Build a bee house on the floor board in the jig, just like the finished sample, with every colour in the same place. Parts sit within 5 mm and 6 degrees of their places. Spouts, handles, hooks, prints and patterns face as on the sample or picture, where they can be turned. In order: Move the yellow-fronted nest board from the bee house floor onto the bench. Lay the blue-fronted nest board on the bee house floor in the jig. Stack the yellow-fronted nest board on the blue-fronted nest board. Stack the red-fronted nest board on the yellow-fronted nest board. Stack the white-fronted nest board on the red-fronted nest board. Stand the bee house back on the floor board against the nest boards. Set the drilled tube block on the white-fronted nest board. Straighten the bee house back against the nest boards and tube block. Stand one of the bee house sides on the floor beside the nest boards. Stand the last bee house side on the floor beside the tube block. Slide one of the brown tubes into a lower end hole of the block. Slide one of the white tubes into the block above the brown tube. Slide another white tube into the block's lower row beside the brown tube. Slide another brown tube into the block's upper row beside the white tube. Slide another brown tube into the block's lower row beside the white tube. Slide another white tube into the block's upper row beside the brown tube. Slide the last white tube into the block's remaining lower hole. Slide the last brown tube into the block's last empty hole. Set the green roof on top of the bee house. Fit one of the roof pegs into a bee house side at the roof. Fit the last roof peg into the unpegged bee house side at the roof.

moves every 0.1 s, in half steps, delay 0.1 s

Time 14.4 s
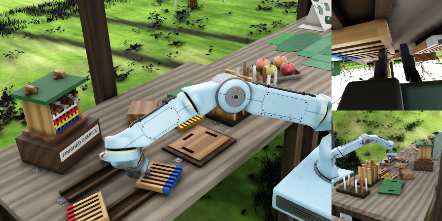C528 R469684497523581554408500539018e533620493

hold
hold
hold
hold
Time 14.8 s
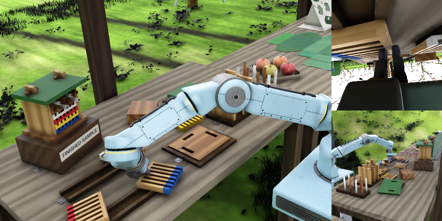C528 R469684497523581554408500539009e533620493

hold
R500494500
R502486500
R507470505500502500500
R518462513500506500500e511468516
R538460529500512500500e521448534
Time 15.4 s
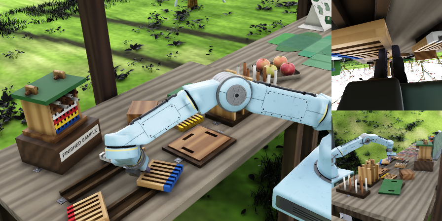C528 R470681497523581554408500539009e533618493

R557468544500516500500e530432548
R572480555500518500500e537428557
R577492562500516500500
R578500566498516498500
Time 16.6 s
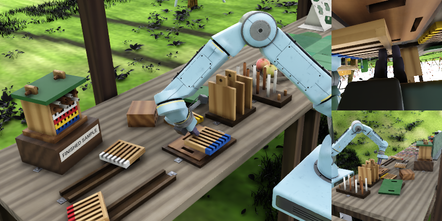C528 R512676536539582541427500568009e557585525

R505510519500504498500
R499506508
hold
hold
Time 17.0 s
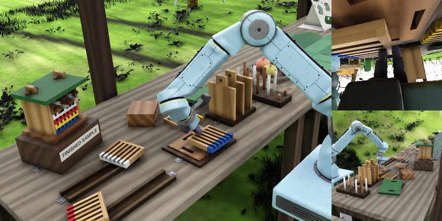C528 R514678541541582540429501571009e558586527

hold
R498500502
R493502505e498506510
R488506510
R484508513
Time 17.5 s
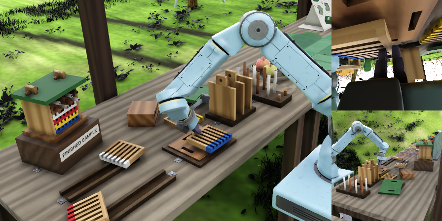C528 R513678542541582540429500571009e557587528

R481510515
R479512517
R479512517
R482510513
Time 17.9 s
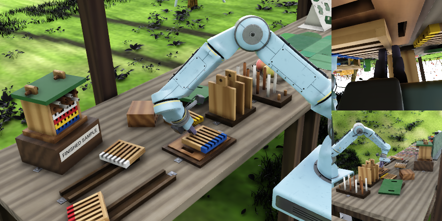C528 R508681546541582540430500571009e554590530

R488510508500498500500
R495510503
R500506502
R500504500
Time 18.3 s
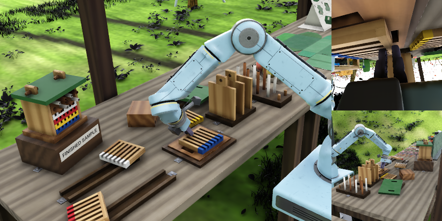C528 R506683548541582541429500570009e552593531

hold
hold
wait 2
R500500500500500500510
R500500500500500500505
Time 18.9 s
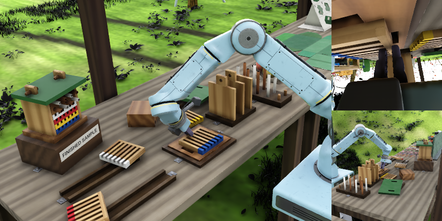C528 R506683548541582541429500570010e552593531

hold
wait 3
R500494500
R500488502
R498476510500502502500
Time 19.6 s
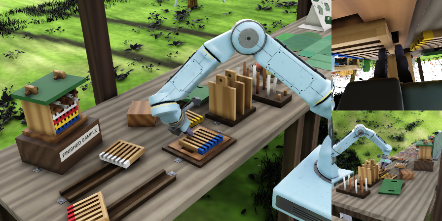C528 R506683548541582541429500570014e552593530

R494466521498502502508
R486464546495502503500
R478474569495504505500
R473486587495504507500
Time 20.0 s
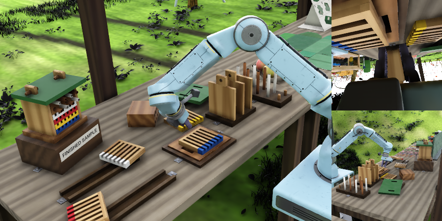C528 R504676555540583538430500572022e554591534

R472498593495504507500
R473504597495504507500
R475508597495506507500
R478512594495506507500
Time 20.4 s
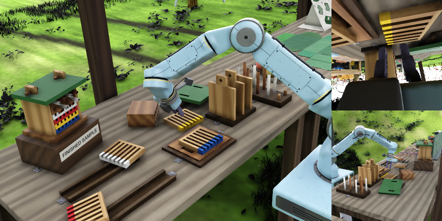C528 R499675572537586534432500573022e553596541

R482518584495504507500
R486522569495504505500
R490526547497502504500
R494522523
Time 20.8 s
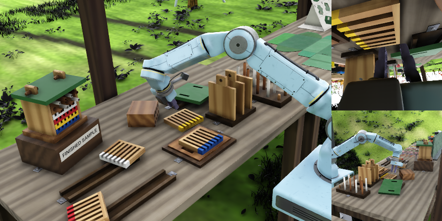C528 R495679592534590529435500576022e550607552

R499516508
hold
R500504500
hold
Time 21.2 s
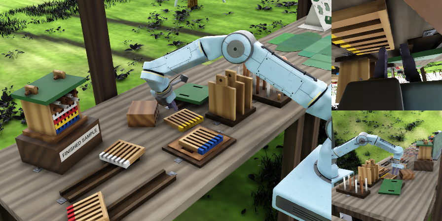C528 R495682594534590529435500576022e550608553

hold
R498504500
R498508500
R498516500500502498500
R498520500
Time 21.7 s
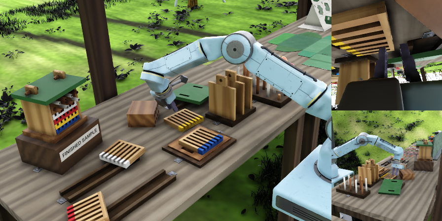C528 R495683594534590529435500576022e550609553

R498520500
R500514500
R502510500
R500506500e501504506
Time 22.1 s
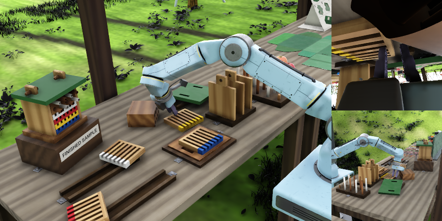C528 R494687594535589529436500577022e548611553

R500504500e501504506
R500502500e500500502
hold
R500500500500500500478
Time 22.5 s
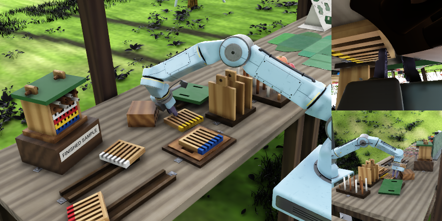C528 R494688594535589529436500577022e548612554

hold
hold
hold
hold
